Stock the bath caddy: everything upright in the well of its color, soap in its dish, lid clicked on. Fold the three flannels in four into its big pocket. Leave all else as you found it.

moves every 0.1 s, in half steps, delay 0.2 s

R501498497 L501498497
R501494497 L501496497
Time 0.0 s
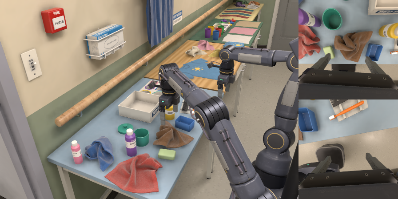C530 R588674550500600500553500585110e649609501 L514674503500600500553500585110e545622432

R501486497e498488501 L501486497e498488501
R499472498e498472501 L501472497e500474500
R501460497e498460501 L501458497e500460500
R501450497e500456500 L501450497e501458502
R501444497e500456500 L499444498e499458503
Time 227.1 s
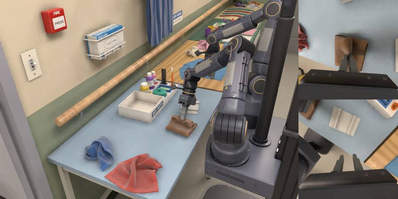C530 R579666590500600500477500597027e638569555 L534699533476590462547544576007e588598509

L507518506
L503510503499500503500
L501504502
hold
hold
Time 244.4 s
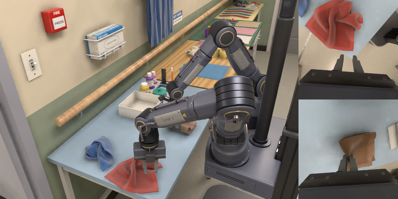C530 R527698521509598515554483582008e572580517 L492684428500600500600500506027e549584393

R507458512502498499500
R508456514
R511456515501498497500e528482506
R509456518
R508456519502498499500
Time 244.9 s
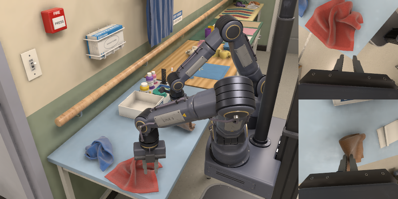C530 R528688524509598516554481582008e579575520 L492684428500600500600500506027e549584393

R505456522504498498500
R501458523
R496458528503498497500
R493460531
R488460535502496499500
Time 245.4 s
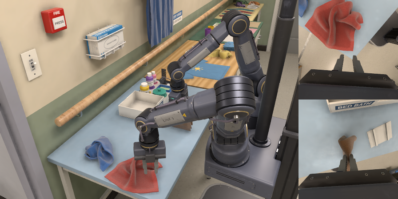C530 R529677530511598518552479583008e585571523 L492684428500600500600500506027e549584393

R485462538502496499500
R482462540504498498500
R479464543503498497500
R475464545503496497500
R474466547
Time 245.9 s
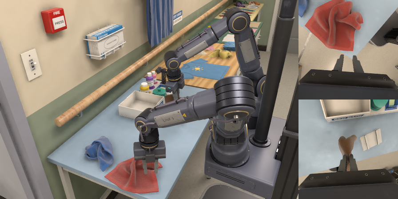C530 R524667539512597519550477583008e585571528 L492684428500600500600500506027e549584393

R473470546504498498500
R471472544504498498500
R468476543502496499500
R466480544502496499500
R466484544
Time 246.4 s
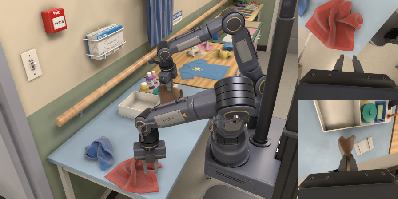C530 R517659551513597521548475584008e581573532 L492684428500600500600500506027e549584393

R462486544502496499500
R461490542
R459494543
R457498543503498501500
R455500542503496501500
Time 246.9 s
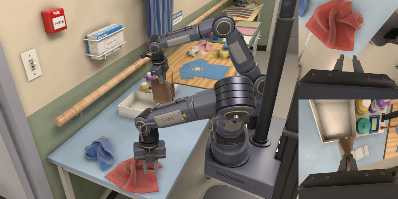C530 R506656562514597522546474585008e572578535 L492684428500600500600500506027e549584393

R456498540
R456498542
R456498542501496502500
R459500538
R466500533
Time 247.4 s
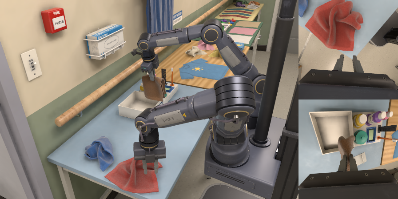C530 R494655573513596523545474586008e561588541 L492684428500600500600500506027e549584393

R471500529
R476498525500498500500
R480498521
R485498517
R490498513
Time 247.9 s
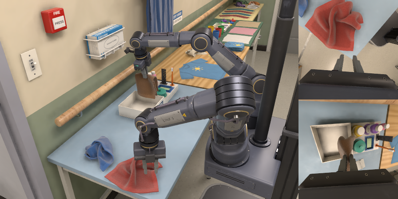C530 R485656580512597523543474586008e553598545 L492684428500600500600500506027e549584393

R494498507
R500500504
R503500501500498500500
hold
R503498501
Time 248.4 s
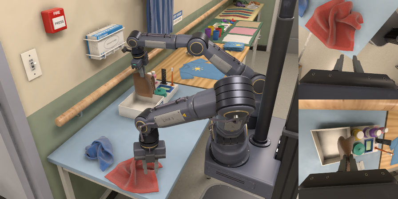C530 R483656582512597523543474586008e551601546 L492684428500600500600500506027e549584393

R503498501502498499500
hold
hold
hold
hold
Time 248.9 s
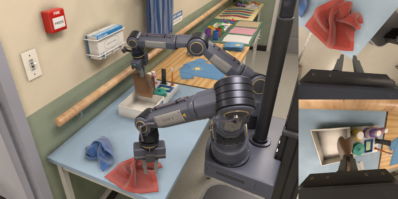C530 R483656582512596524542474587008e551601546 L492684428500600500600500506027e549584393

hold
hold
hold
hold
hold
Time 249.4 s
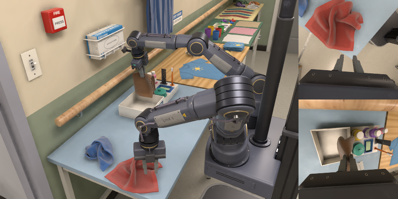C530 R483656582512596524542474587008e551601546 L492684428500600500600500506027e549584393

hold
R503502501500498500500
R502508499498496501500
R502516499496496502500
R501522497495494504500
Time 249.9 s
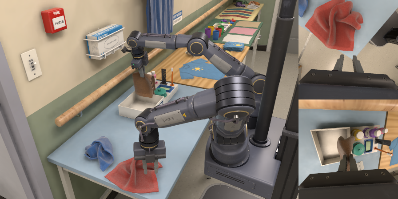C530 R483656582512596524542474587008e551601546 L492684428500600500600500506027e549584393

R499530498495492504500
R498532496494490502500
R498536496493490503500
R501534497493490503500
R503530503494492502500
